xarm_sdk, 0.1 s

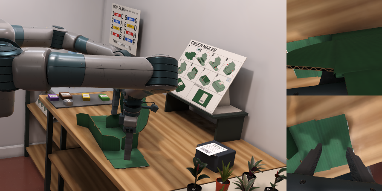R 552 -120 44, 4 4 -100, -53 -85 -5, 61. L 649 216 84, -4 1 -100, -14 -99 0, 0. Base. Camera -158 -1354 721, 50 82 -29, 87 -49 11
right.set_servo_cartesian([552.4, -120.4, 43.9, -177.0, -0.5, -31.9])
right.set_gripper_position(404)
left.set_servo_cartesian([648.6, 215.9, 83.8, -180.0, 2.2, -8.3])
left.set_gripper_position(0)
base.move(0.0, 0.0, 0.0)

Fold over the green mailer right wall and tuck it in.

right.set_servo_cartesian([545.8, -108.3, 43.0, -176.4, 0.0, -44.9])
left.set_servo_cartesian([649.1, 216.3, 62.0, -179.9, 3.2, -8.4])
base.move(-0.1, 0.0, 0.0)
